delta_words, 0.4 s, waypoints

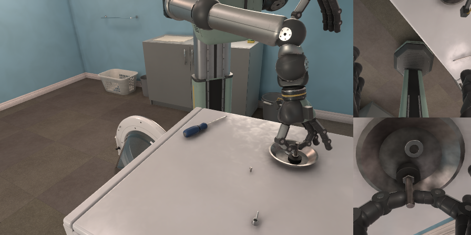R 313 428 588, 13 96 -24, 96 -6 28, 4, tips 0 -14 129, 23 78 145, 0 8 130, -23 77 145. L 397 142 808, 0 100 0, -97 0 -23, 126, tips 0 76 145, 23 -74 147, 0 -74 147, -23 -74 147. Camera 472, -3 46 89, 100 6 0

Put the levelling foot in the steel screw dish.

R down 7 away 1 close 4t500505498i500500500m500492495r500500500 L right 0
